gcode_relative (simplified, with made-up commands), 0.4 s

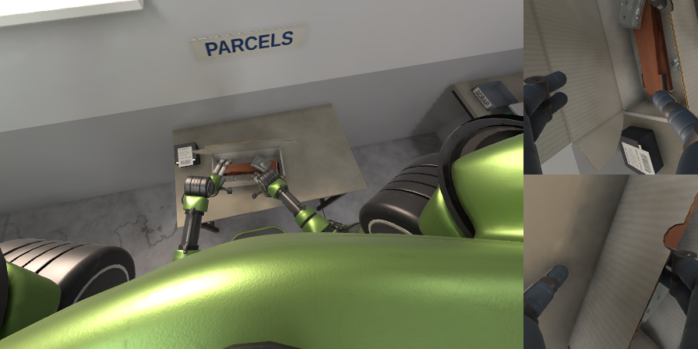R 402 -61 851, 51 26 -82, 73 37 57, 88, tips 0 -53 146, 12 52 147, -12 52 146. L 435 85 1019, 69 -42 -59, -47 36 -81, 88, tips 0 53 146, 12 -52 147, -12 -52 147. Base. Head -12 69. Camera 86 -11 1814, 35 -7 -93, -20 -98 0

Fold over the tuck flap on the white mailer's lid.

T1 G91 G1 X0.0 Y0.1 Z-0.4 A0.0 B0.0 C0.0 S88.0
T2 G91 G1 X26.1 Y-54.1 Z62.9 A-7.0 B-8.4 C6.4 S87.9
